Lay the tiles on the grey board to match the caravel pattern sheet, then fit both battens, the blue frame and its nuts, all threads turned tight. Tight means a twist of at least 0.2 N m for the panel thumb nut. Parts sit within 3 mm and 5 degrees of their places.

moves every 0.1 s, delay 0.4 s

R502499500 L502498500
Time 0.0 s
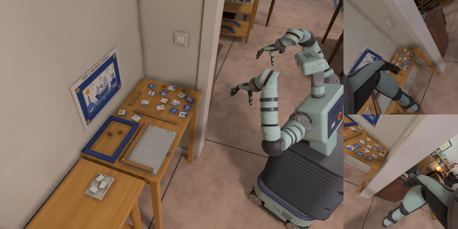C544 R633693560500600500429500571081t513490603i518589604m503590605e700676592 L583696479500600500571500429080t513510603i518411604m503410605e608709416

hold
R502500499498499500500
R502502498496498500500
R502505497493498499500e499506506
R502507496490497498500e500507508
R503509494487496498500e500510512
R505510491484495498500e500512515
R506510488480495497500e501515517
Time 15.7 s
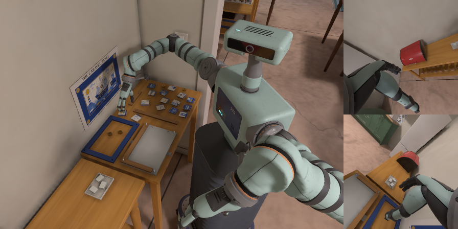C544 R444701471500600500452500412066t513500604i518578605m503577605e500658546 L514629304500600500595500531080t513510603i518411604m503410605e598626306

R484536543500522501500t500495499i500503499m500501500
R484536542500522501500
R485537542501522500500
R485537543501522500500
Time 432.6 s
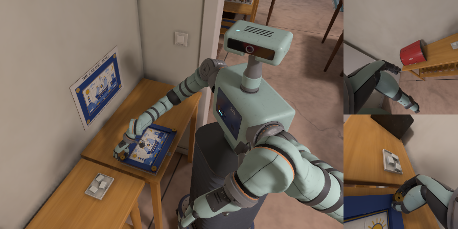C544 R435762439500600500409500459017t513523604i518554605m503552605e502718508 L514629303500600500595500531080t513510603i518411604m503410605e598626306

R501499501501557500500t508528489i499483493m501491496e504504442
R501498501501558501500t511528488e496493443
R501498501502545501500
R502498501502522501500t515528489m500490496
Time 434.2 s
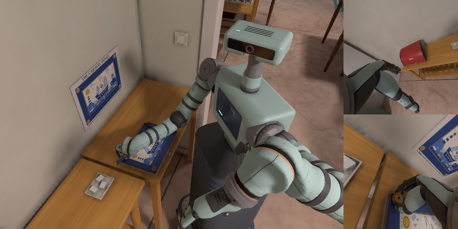C544 R435762439500600500435500576018t502523603i521554605m504554606e507723471 L514629303500600500595500531080t513510603i518411604m503410605e598626306

Ri498501500
R500498501500490500500t503500500i499499500
R500498501500471500500
R501499501499458500500e493502554
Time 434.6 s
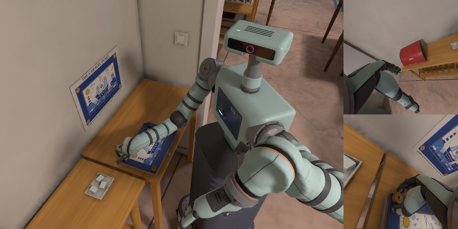C544 R435762439500600500435500576034t508516604i520563605m504563605e507723470 L514629303500600500595500531080t513510603i518411604m503410605e598625306

R501499501499454500500
R502500502499464499500
R502499501499483499500
hold
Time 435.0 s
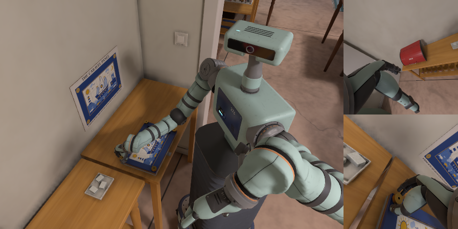C544 R434762439500600501417500555035t512515604i518563605m503563605e507724477 L514629303500600500595500531080t513510603i518411604m503410605e598625306

hold
hold
Rt500504501i500496501m500495500
hold
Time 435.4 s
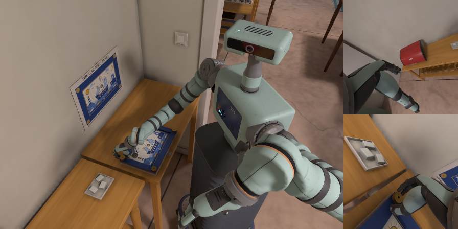C544 R435762439500600501401500517035t512515604i518563605m503563605e504722494 L514629304500600500595500531080t513510603i518411604m503410605e598626306

Rt500504500i500495500m500495500
Rt500505500i500493500m500495500
Rt500505500i500494500m500495500
Rt500505500i500494500m500495500
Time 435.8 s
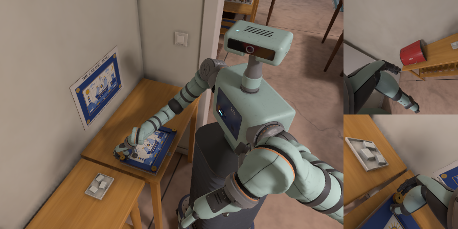C544 R435762439500600500401500517031t512517605i518562606m503560605e504722495 L514629303500600500595500531080t513510603i518411604m503410605e598626306

Rt501500500i499499500m500495500
Rt501510497i499491497m500497498
Rt502522492i499485494m500494496
Rt503530487i499479491m501491495
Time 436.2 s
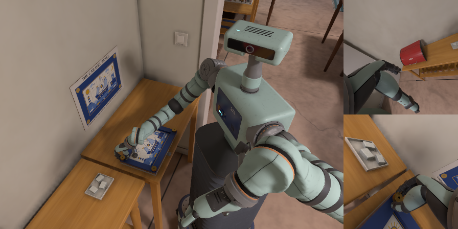C544 R435762439500600500401500517021t512522605i518556606m503555606e504722495 L514629303500600500595500531080t513510603i518411604m503410605e598626306

R500498501500509500500t504528488i499481492
R499498502499526501500i498481492m501490496e505505471
R499498502500538501500m500490496
R499498502500542500500t507528488
R500498501500543500500
R501498502501543500500t513529488i501482493m500492497e497488451
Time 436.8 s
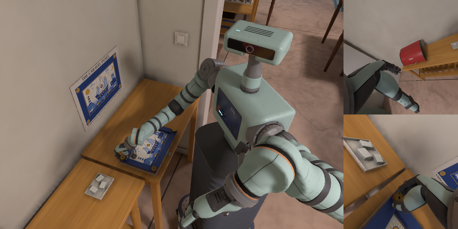C544 R435762439501600500404501528017t511524604i519553605m504553605e504723493 L514629303500600500595500531080t513510603i518411604m503410605e598626306

R502498502501533500500
R502498501501516500500
Rt515529488
hold
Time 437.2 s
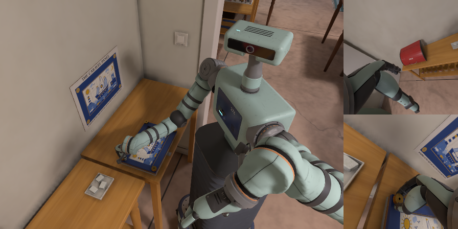C544 R434762439500600498439501579016t505523604i516552605m503553605e507723472 L514629303500600500595500531080t513510603i518411604m503410605e598625306

hold
Rt509515496i499490497m500496498
Rt500499500i500499500m500499500
Ri500501500m500501500
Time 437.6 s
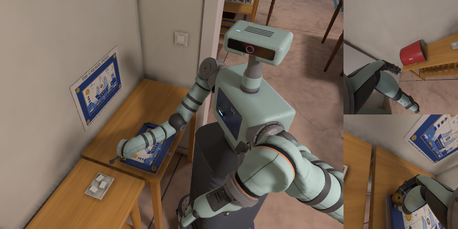C544 R435762440500600500457500590014t505525603i519552605m503552605e505720463 L514629303500600500595500531080t513510603i518411604m503410605e598626307

Rt501498500i500501500m500501500
Rt501499500i500502500m500502500
Rt501498500i500503500m500502500
Rt504492501i499509500m500509500
Rt506490501i499510500m501511500
Rt506493501
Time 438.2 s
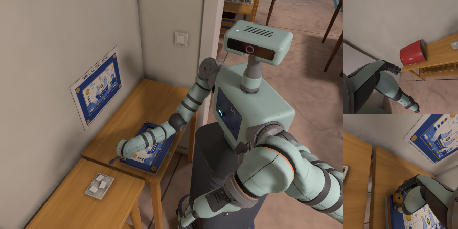C544 R434762439500600500457500590019t504522603i519554606m503554605e505720462 L514629303500600500595500531080t513510603i518411604m503410605e598626307

hold
Rt502499500m500501500
hold
R501491502t501500500e497499504
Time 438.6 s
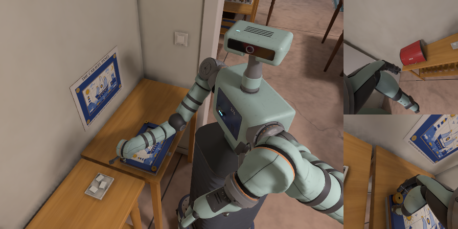C544 R434762439500600500457500591033t508516604i519562606m503562605e505720462 L514629303500600500595500531080t513510603i518411604m503410605e598626306

R501478502e496498504
R505466503500495500500e503503502
R513458506500488500500e512510507
R523460510500480500500e518516517
R530469514500473500500e521519529
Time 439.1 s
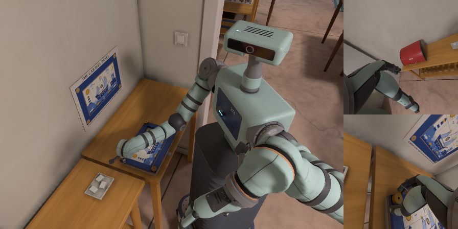C544 R434761440500600500458500591040t512513604i518565606m504566605e505720463 L514629303500600500595500531080t513510603i518411604m503410605e598626306

R530478514500473500500e519516532
R525484512501477499500
R516490508501485499500
R507496504
